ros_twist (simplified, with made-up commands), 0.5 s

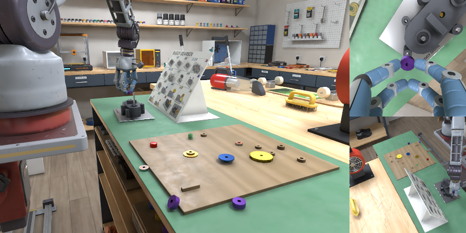R 546 562 99, -7 12 -99, -81 -59 -1, 19, tips 18 -18 147, 18 18 147, -18 6 144, -18 -7 144. Base. Camera 288 -566 289, 39 88 -27, 91 -41 0

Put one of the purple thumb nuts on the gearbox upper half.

twist: {linear: {x: -0.001, y: 0.000, z: -0.019}, angular: {x: -0.01, y: 0.00, z: 0.01}}
gripper: {position: 0.005}
thumb: {thumb_x: 0.000, thumb_y: 0.000, thumb_z: 0.000}
index: {index_x: 0.000, index_y: 0.000, index_z: 0.000}
middle: {middle_x: 0.000, middle_y: 0.000, middle_z: 0.000}
ring: {ring_x: 0.000, ring_y: 0.000, ring_z: 0.000}
cmd_vel: {linear: {x: 0.000, y: 0.000}, angular: {z: 0.000}}
